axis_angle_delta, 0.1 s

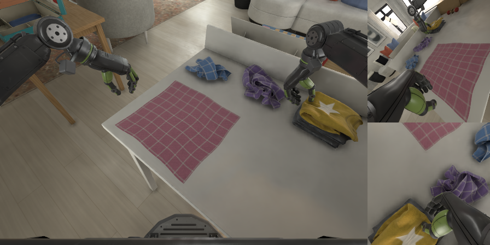R 527 -434 920, -34 -61 -71, 36 62 -70, 25, tips 15 27 124, 21 67 125, 4 67 125, -13 67 121, -27 69 109. L 514 194 981, 0 0 -100, -34 94 0, 25, tips 15 -26 125, 21 -67 125, 4 -67 125, -13 -67 122, -28 -69 109. Base. Head 0 54. Camera 97 0 1375, 59 0 -81, 0 -100 0

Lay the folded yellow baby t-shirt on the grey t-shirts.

right position: 0.0 0.1 0.3; rotation: 0.60 -0.55 -0.58 0.9; gripper: 2.4; thumb: 0.0 0.0 0.0; index: -0.1 0.1 0.0; middle: 0.0 0.0 0.0; ring: 0.0 0.0 0.0; little: 0.0 0.0 0.0
left position: 0.0 0.0 0.0; rotation: -0.99 0.09 -0.06 0.1; gripper: 2.6; thumb: 0.0 0.0 0.0; middle: 0.0 0.0 0.0; ring: 0.0 0.0 0.0; little: 0.0 0.0 0.0
base: 0.0 0.0 0.0
